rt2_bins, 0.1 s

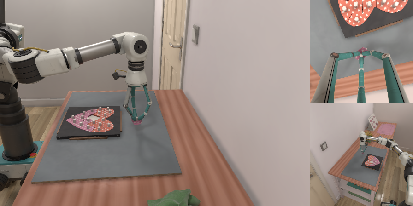R 686 -484 70, 1 0 -100, 74 67 0, 7, tips 0 -10 199, 8 4 199, -9 6 199. Base. Camera 626 -1348 535, 14 90 -42, 99 -14 4

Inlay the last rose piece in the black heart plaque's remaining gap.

0 118 134 128 129 128 93 255 128 128 128 127 128 128 128 128 128 128 128 128
